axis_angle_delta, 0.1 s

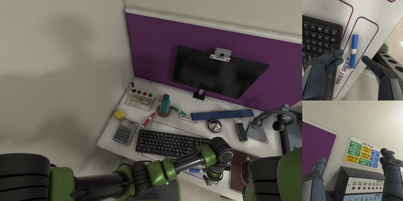R 221 -792 1092, 70 -52 49, -70 -63 33, 126, tips 0 -75 145, 12 74 147, -12 74 146. L 187 -272 811, 11 0 -99, -99 1 -11, 43, tips 0 31 145, 12 -30 146, -12 -30 147. Base. Head 0 57. Camera 101 -5 1599, 54 0 -84, 0 -100 0

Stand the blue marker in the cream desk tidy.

right position: -3.5 -4.5 -3.0; rotation: 0.06 0.64 -0.77 2.6; thumb: 0.0 0.0 0.0; index: 0.0 0.0 0.0; middle: 0.0 0.0 0.0
left position: 0.0 -0.3 -1.5; rotation: -0.31 -0.06 -0.95 0.6; gripper: 4.3; thumb: 0.0 0.0 0.0; index: 0.0 0.0 0.0; middle: 0.0 0.0 0.0
base: 0.0 0.0 0.0
head: 0.1 0.0
